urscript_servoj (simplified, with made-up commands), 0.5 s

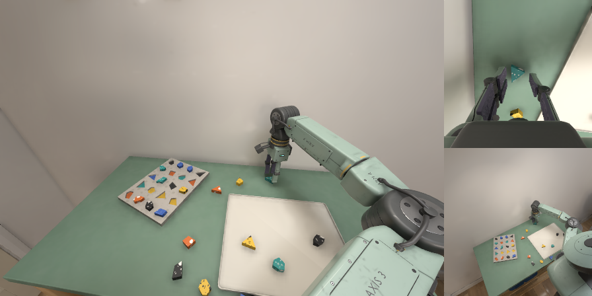R joints 58 101 -82 87 -79 98 -72, 766 -137 45, 0 0 -100, -98 -20 0, 44. Torso joints 581. Base. Camera 245 10 492, 84 10 -54, 11 -99 0
servoj([1.0195, 1.7620, -1.4354, 1.5098, -1.3858, 1.7190, -1.2508])
rq_move(161)
set_torso([0.581])
set_base([0.000, 0.000, 0.0000])

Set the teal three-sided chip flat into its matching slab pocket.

servoj([1.0222, 1.7492, -1.4473, 1.5202, -1.3995, 1.7061, -1.2550])
